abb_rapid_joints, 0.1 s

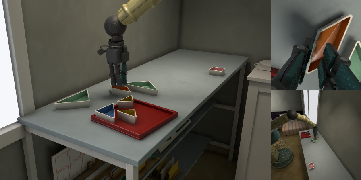R joints 122 15 21 79 -39 -52 27, 888 -229 67, 0 -7 -100, -4 -100 7, 20. Torso joints 613. Base. Camera 266 721 436, 47 -82 -34, -87 -50 0
MoveAbsJ [121.9,14.6,20.8,79.0,-38.5,-52.3,27.4], vmax, fine, tool0;
g_MoveTo 20.4;
Set_torso [612.8];
Set_base [0.0,0.0,0.0];

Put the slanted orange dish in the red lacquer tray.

MoveAbsJ [121.2,14.4,20.7,79.0,-38.7,-51.5,27.3], vmax, fine, tool0;
